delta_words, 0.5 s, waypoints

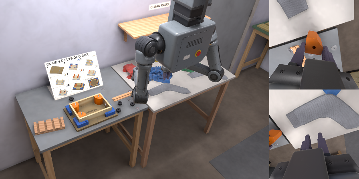R 361 1253 1667, 0 100 0, 92 0 39, 22. L 171 1322 1566, 0 100 0, 7 0 -100, 49. Base. Camera 1420, 5 64 76, 100 -8 0

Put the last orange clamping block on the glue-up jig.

R down 1 L left 41 up 57 near 27 ccw 32 close 10 B500500500
